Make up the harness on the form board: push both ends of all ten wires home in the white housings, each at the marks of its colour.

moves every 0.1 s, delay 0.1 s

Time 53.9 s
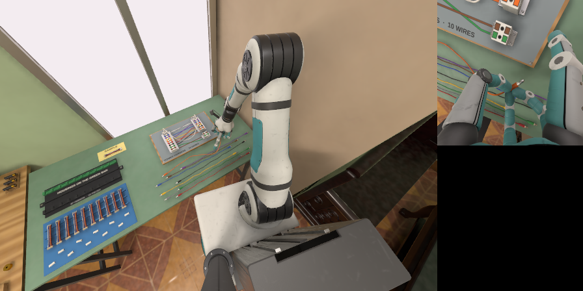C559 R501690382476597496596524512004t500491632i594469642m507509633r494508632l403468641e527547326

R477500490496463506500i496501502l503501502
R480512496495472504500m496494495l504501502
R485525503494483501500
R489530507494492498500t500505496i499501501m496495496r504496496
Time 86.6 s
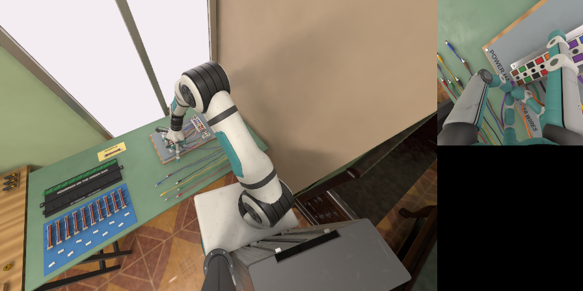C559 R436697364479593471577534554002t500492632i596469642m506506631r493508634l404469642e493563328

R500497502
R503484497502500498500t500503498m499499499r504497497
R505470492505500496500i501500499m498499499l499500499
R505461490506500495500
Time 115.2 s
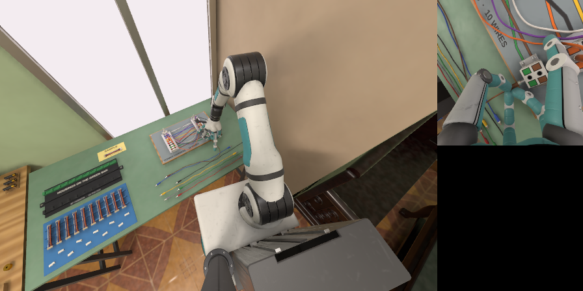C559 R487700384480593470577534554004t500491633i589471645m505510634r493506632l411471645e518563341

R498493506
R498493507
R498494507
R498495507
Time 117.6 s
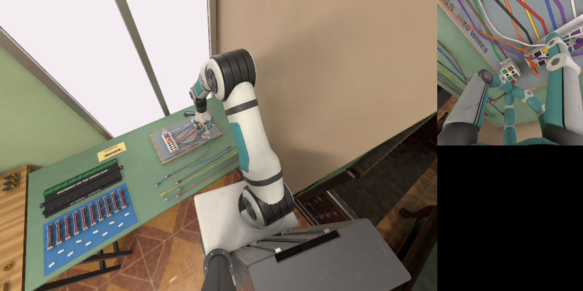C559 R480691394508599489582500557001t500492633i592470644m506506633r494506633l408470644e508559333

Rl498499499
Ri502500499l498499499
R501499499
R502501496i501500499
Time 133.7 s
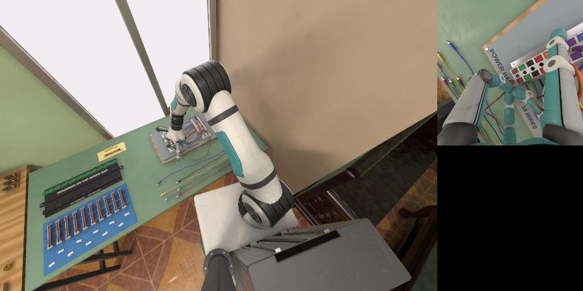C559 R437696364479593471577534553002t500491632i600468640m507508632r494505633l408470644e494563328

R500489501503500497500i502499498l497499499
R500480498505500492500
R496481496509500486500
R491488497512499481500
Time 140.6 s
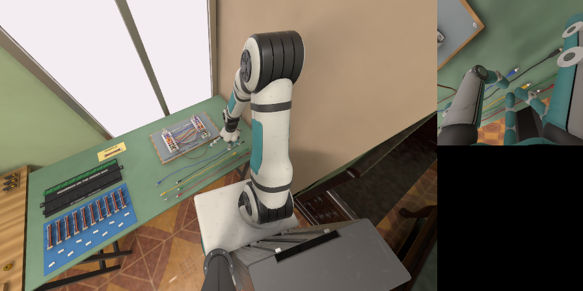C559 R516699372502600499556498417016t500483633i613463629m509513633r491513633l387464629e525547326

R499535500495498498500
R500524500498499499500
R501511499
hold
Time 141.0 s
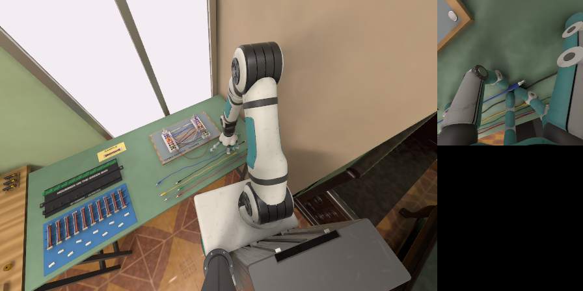C559 R516710372504600494557493418016t500484631i613463629m509513633r491513633l387464629e523555334

hold
Rt500500501m499499500r501498500
Rt500504501m497496500r503496500
Rr503496500
Rt500504501m497496500r503496500
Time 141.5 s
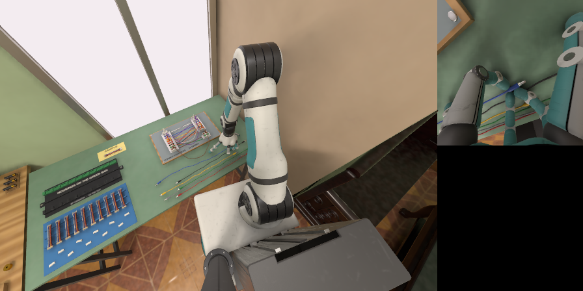C559 R516710372504600494557493418010t500487631i613463629m508511633r492511633l387464629e523555334

Rt500504501m497496500r503496500
Rt500498501m499500500r503496500
hold
Rt500503498i499500501m497497497r502498497l501500501
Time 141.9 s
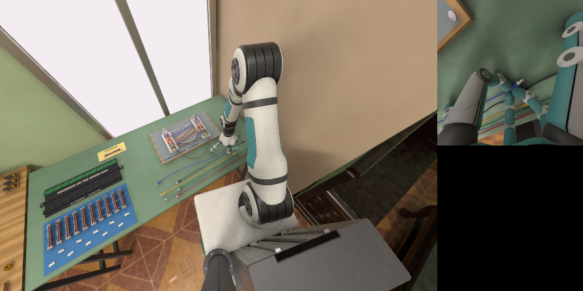C559 R516710372504600494557493418005t500489632i613463629m507509633r494507633l387464629e523555335

Rt500506498i496501504m496496497r503497497l505502504
R501501499t500505498i494502505l506502505
Ri494502505l506502505
Ri494502505r503497497
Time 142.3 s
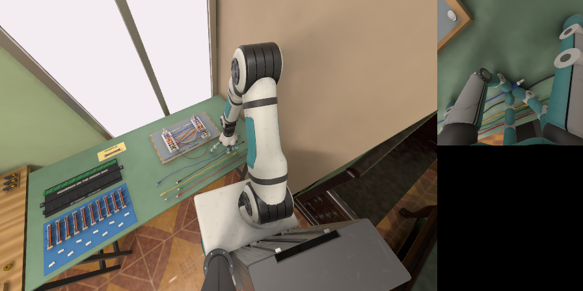C559 R516710372504600495557493418004t500490632i610464632m507509633r494507633l390465632e523555335

Ri494502505l505501504
R501499499500499500500l506502505
R499485499501495502500
R497469500503489503500
R494457501505483505500i496501503l505502504
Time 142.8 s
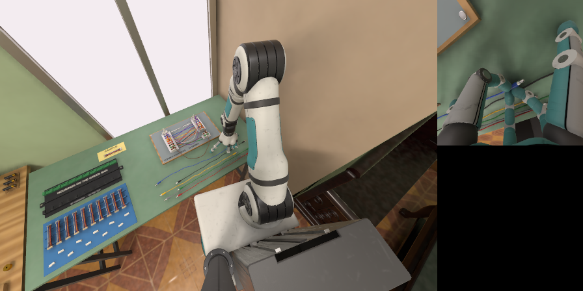C559 R515703372502600497564497423004t500490632i605466636m507508633r494507633l395466636e524550329

R491454501506477506500t500504497i496501503l505502504
R488465502505472507500t500505497i495502503m496495496r504497497l505501503
R485479503504468508500
R483489505503466508500t500506496i495502503m496495495r504496496l504501502
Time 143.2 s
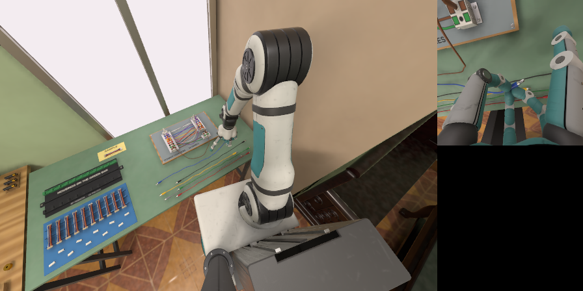C559 R509689374491600504589509455004t500490633i599468640m507508633r494507633l401468640e527541317

R483494505502466508500t500506495i494502504m495494495r505495495l506502503
R483497504501465508500t500507495i494502504l507502504
R483498504500464509500i494502503l506502503
R482498504498464509500
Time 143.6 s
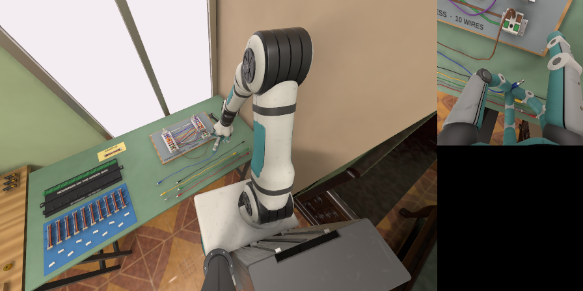C559 R501687375479598497598521506003t500491633i593470644m506508633r494507633l408470643e527543320

R482497505497464508500
R481503506496466507500i498500501l502501501
R482511508495469506500
R486521509495480503500
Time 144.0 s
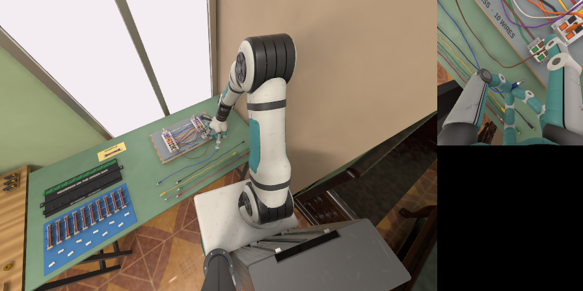C559 R492689378475595479580532550003t500491633i590471645m506508633r494507633l410471644e523550329

R491528509496492499500
R495529508496498498500t500505496m496495496r504496496
R496526507497500498500
R498517504
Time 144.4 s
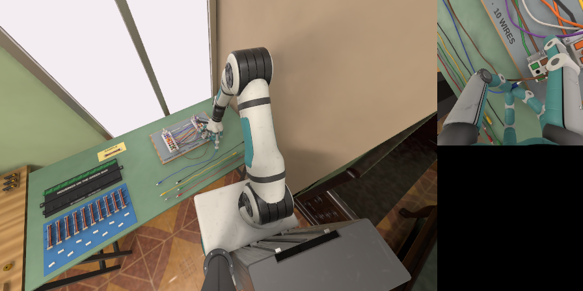C559 R489701381479593471577534554003t500491633i589471645m506508633r494507633l411471645e519561340

R500506501500501499500
hold
R501498499500500500500
hold
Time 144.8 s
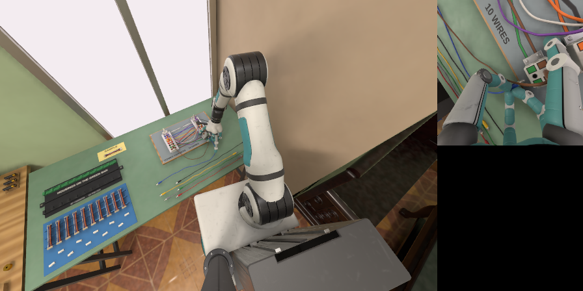C559 R489703382480593471577534554003t500491633i589471645m506508633r494507633l411471645e518563341

hold
R500502504
R498503507
R497499505
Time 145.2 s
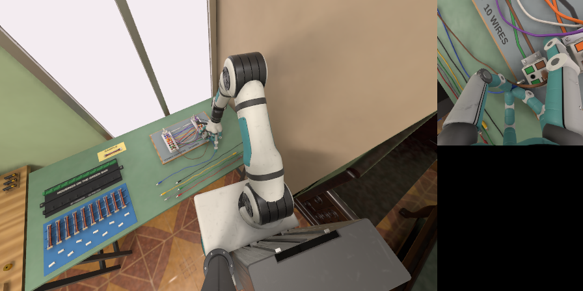C559 R488704383480593471577534554003t500491633i589471645m506508633r494507633l411471645e518564342

R496493501
R497490501
R498491503t500506496m496493495
R498492504t500506495m496492494r506496495
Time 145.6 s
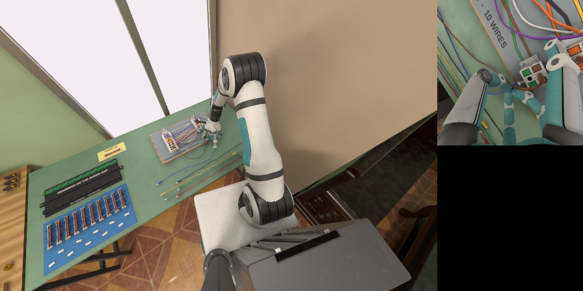C559 R487701384480593470577534554004t500491633i589471645m504510635r493506633l411471645e517563341

R498492505t500507495m496492493r506495495
R499492506m497491493
R499493507
R498494507
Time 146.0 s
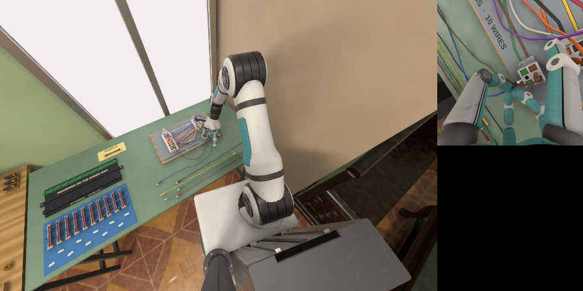C559 R486698386480593471577534554004t500490634i589471645m504510635r493506632l411471645e517563341

R499495506
R500496505t500506495m497496496r505497497
R500497505
R499497505
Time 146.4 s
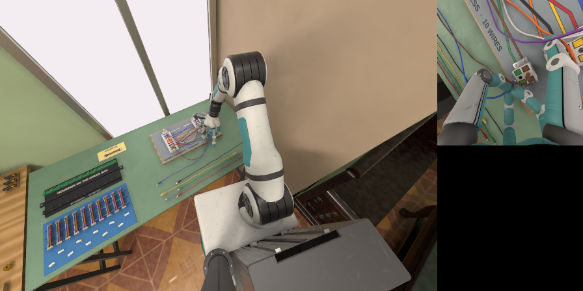C559 R485697388480593471577534554002t500490634i589471645m506506633r493506633l411471645e517563341

R499498505
R499499504t500504497i501500499m497498498r504498498l499500500
R500497502i503499498l497499499
R504486495502500499500i505499498l496499498
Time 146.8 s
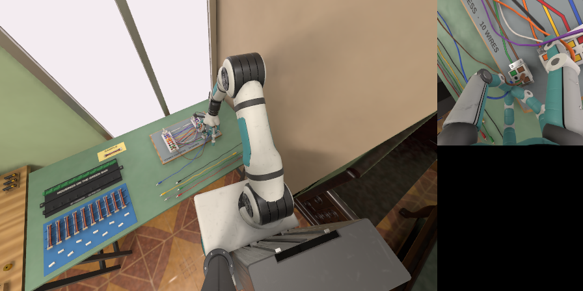C559 R485697390480593471577534554002t500491633i589471645m506507634r493506633l409471644e517564341

R509473487504500497500i505499498m497497497
R511464482505500496500t500504497r504497497l498499499
R510462483506500495500t500505496i499500500m497496496r504496496l500499500
R500464498508500492500i498501501r505496496l502500501
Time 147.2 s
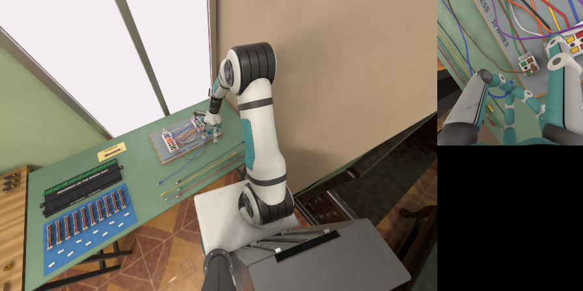C559 R489683384485596478579525556002t500491633i593470643m505507634r493507633l406469643e520551329

R489469515509500491500i497501501l503501502
R480482530508500492500t500506495i497501501m496495495r505495495l503501502
R475494540505500494500
R472500543504500496500t500507495i499500501
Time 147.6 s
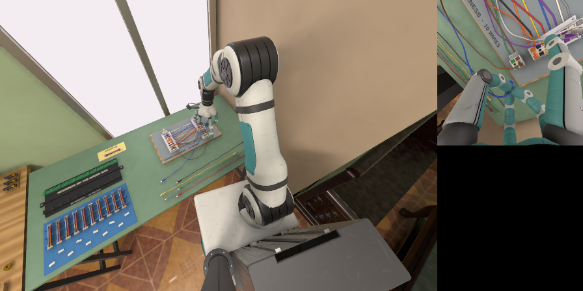C559 R481675397497599489581509558002t500491633i590471644m505507634r494507633l409470645e515551328

R472500543504500497500
R473501542504500496500t500507494m495494494r506494495
R476506539503500496500
R484521525500500496500
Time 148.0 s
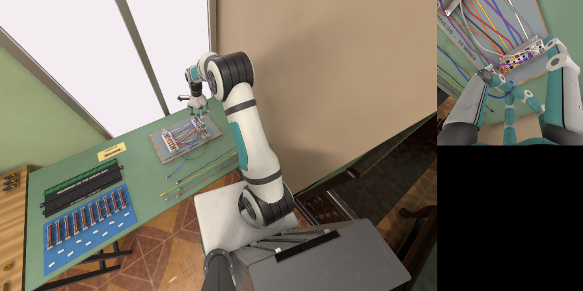C559 R469676415503600494581501558002t500491633i590471645m505507634r494507633l410470645e506565338

R493534510496500495500t500508494i499500500
R495535499496500496500
R494527495498500498500
R496513495
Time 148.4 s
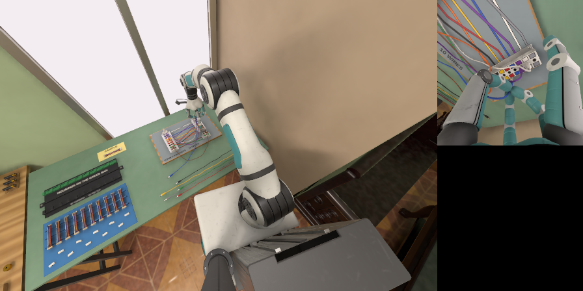C559 R466690416509599489582499558002t500491633i589471645m505507634r494507633l410470645e501578344

hold
hold
R501499500
hold
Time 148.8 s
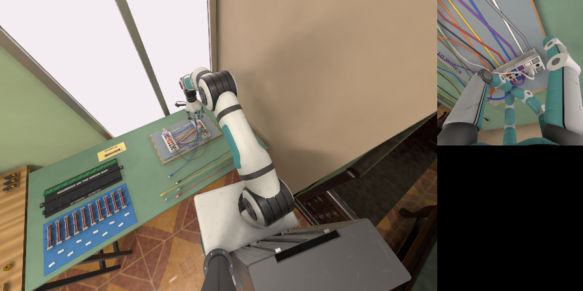C559 R465691416509599489582499558002t500491633i589471645m505507634r494507633l410470645e501579344

hold
R500502503
R498505506
R499506504
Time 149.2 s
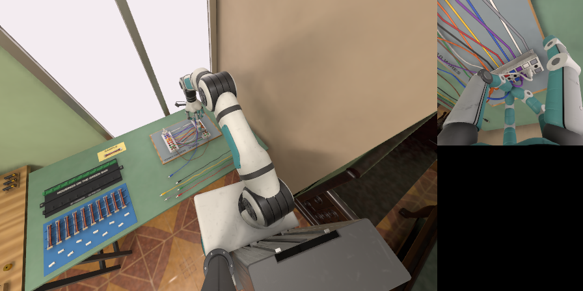C559 R464693418509599489582499558002t500491633i589471645m505507634r494507633l410470645e500581345

R500505502
R501503501
R502503501
hold
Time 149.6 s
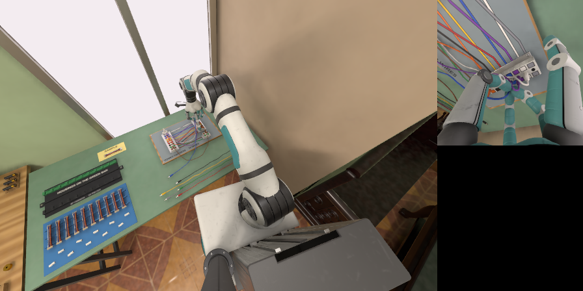C559 R464694419509599489582499558002t500491633i589471645m505507634r494507633l410470645e500583346

hold
hold
R501503499
R501505499t500512489i503499499m492490490r509490490l498500499
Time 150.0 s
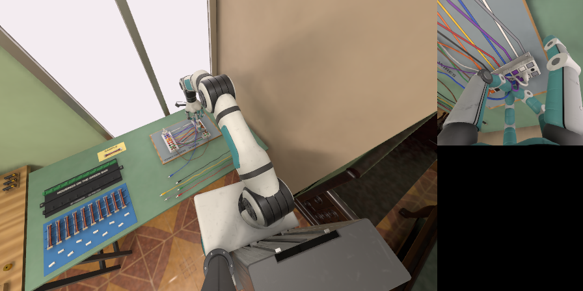C559 R464694419509599489582499558002t500491633i589471645m505507634r494507633l410470645e500583346

R502507498t500518483i504499498m489485484r512485484
R503509498t500520480i502500499m488484481r513483481l499500499
R503510498i499500500l501500500
R502510497
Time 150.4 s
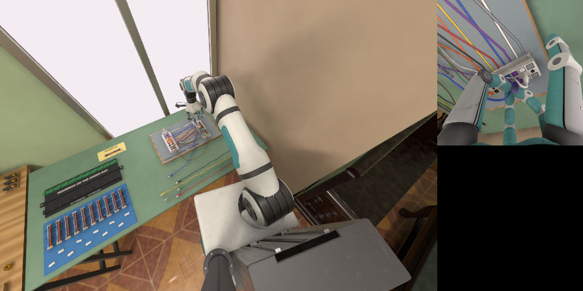C559 R464696419508599489582499558002t500491633i591470644m506507633r493507633l409471644e500584347

R502510497i498500501l501500501
R502512497
hold
R502512497
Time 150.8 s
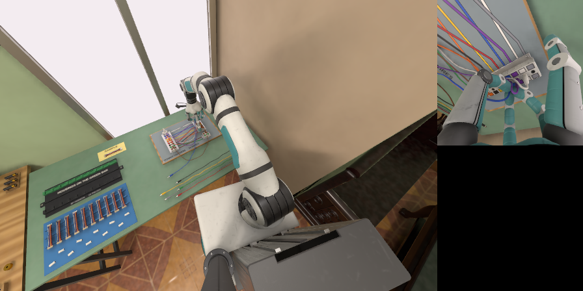C559 R464696420508599490582499558002t500491633i589471645m506507633r493507633l410471645e499584348

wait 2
R502511497t500518483i502500499m489485484r512485484l497499498
R502509497t500508491i511497494m494493491r507493491l490497494
R502507497t500497498i513496492m501502498r500502498l481494487
R502504497t500493500i517495489m504506500r497506500
